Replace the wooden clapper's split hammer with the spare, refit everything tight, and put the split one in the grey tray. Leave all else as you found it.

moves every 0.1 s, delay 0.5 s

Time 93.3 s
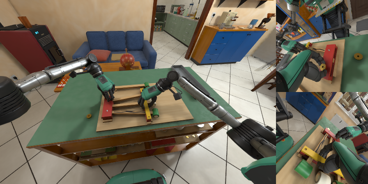C545 R517608325495600499401495486018t515531624i523564625m506564625r490543556l478542551e597578272 L459605336501600498413502550019t515469623i523436625m506434625r490460560l479460554e409544275 E492537

L501499500501462499500e489476487
L501500500501465499500t500487496r500498499l500499499
L501500500500467499500e498488497
L501500500500468499500
L501500500500465500500
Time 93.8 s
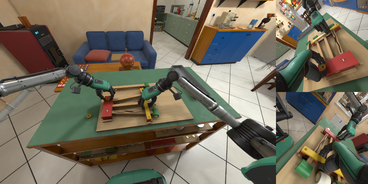C545 R517608325495600499401495486018t515531624i523564625m506564625r490543556l478542551e597578272 L459605336502600500409502458019t516469624i523436625m506435625r490459557l478459552e390536259 E492537

L501500500500461500500
L500500501500457500500
L500500501500451500500
L500500502500446501500e527508530
L500500502500443501500
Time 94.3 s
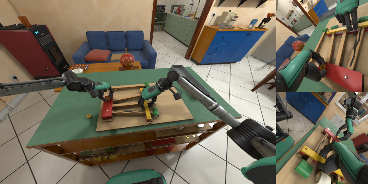C546 R517608325495600499401495486018t515531624i523564625m506564625r490543556l478542551e597577272 L460604335502600503457503410018t515469624i523437625m506435625r490457556l478458551e389531257 E492537

L500500501500443501500e542508535
L499500501500443501500
L499501501499443501500e546512528
L499501500498442500500e548502525
L499501500499443500500e547488521
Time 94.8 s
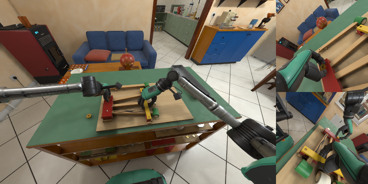C546 R517608325495600499401495486018t515531624i523564625m506564625r490543556l478542551e597577272 L460604336500600503534503406019t515470624i523437625m506435625r490457556l478458551e399536269 E492537

L499500500499452501500e540486515
L499500500499465501500
L500500500499480500500
L500500499500492500500
hold
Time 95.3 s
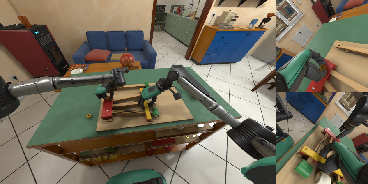C546 R517608325495600499401495486018t515531624i523564625m506564625r490543556l478542551e597577272 L460604336497600501598503481018t514470624i523438625m506435625r490457556l478458551e422537282 E492537

Lt503486496
Lt502488497i499504499m500505498
Lt501495499i500502499m500502499
L499500500500501500500t499500500i500500499m500499500
L500499500500508500500t499501500i500499500m500499500e496493499
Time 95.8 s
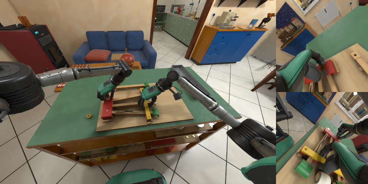C546 R517608325495600499401495486018t515531624i523564625m506564625r490543556l478542551e597577272 L460604336495600500597505525018t514470624i523438625m506435625r490457556l478458551e430537284 E492537

L500498500500518500500t499502500i500498500m500498500e492482498
L500496499500533500500t500502500i500498501m500498500
L500495499500547500500t500504500i500495500m500496500e471476489
L500497498500555500500t500507500i500493500m500495500r500501502l500501501e463480484
L500498498500557500500r500502506l501502505
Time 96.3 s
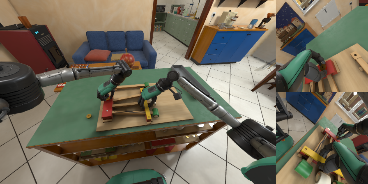C546 R517608325495600499401495486018t515531624i523564625m506564625r490543556l478542551e597578272 L460604337495600499597505523021t515471624i523437625m506434625r490457556l478458551e429536284 E492537

L500499499500557500500t500503500r500502504l500502504
L500498500500557500500r500501506l501501506
L500499499500557499500r500501505e457493466
Rt500511497m500496499 L500499499500557499500l501500504
L499499499500552499500e473495472
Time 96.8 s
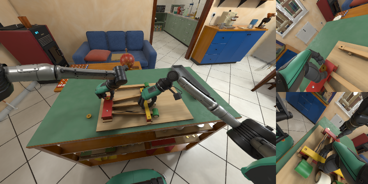C546 R517608325495600499401495486018t515531624i523564625m506564625r490543556l478542551e597578272 L460603336496600502587504451033t514477624i523430625m506429625r490458557l478459551e414525278 E492537

L499500499500547499500r500500501
L499499501500542499500
L498499502501535499500
L498498503501529499500t501500500
L498499503500526499500
